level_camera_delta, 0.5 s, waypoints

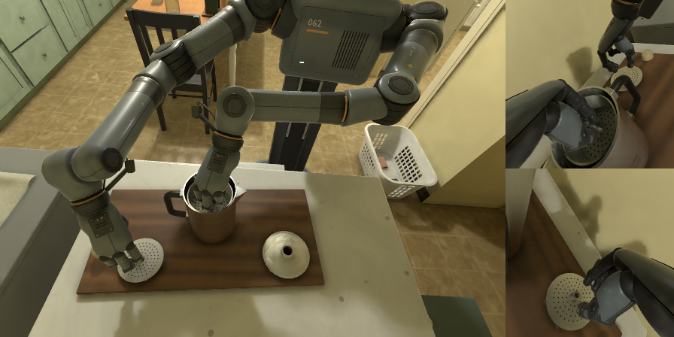R -232 571 197, 0 100 1, 52 1 -85, 28, tips 17 25 124, 26 69 124, 6 69 125, -13 40 66. L -61 499 301, -1 100 0, 32 1 95, 4, tips 16 -35 124, 24 -56 125, 6 -55 124, -14 -43 56. Base. Camera 648, 6 79 62, 100 -8 0

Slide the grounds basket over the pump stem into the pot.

R500501500500500500499t500500500i500500500m500500500r500500500 L501504500500500500508t500505500i501494500m500494501r500500501 B500500500
